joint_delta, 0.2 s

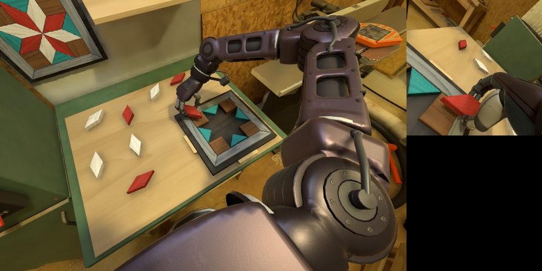R joints 98 58 -116 93 131 -54 -75, 466 -203 76, 1 0 -100, 1 100 0, 33, tips 12 15 104, 21 60 105, 5 60 105, -8 35 47, -18 35 43. Torso joints 558. Base. Head -32 58. Camera 109 -39 525, 45 -28 -85, -53 -85 0

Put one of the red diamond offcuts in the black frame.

R501593504534483457461485t501517497i499491498m500492498r500500500l500500500 B500500500
